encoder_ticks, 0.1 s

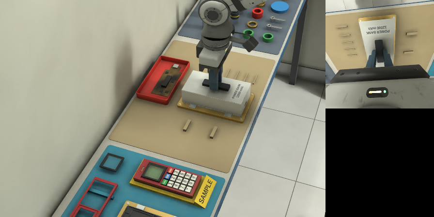R joints -4 28 94 0 58 9, 615 39 67, 0 1 -100, 9 100 1, 19. Torso joints 352. Camera 387 948 896, 28 -66 -70, -95 -32 -7
2004,2370,3114,2053,2709,2146,19,352

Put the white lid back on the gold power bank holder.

2005,2372,3109,2055,2718,2141,0,353
